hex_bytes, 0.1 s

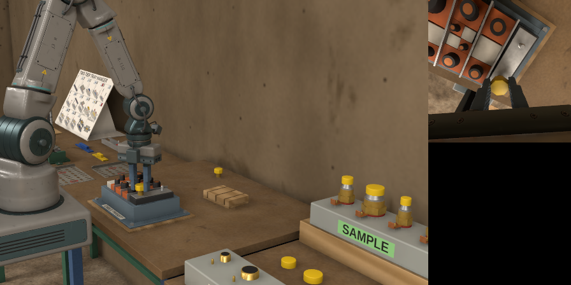R -199 528 1514, 0 100 -1, 93 -1 -38, 28. Base. Camera 629, 0 26 97, 100 -1 0

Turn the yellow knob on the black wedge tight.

8008008008028007F8D0F800800800
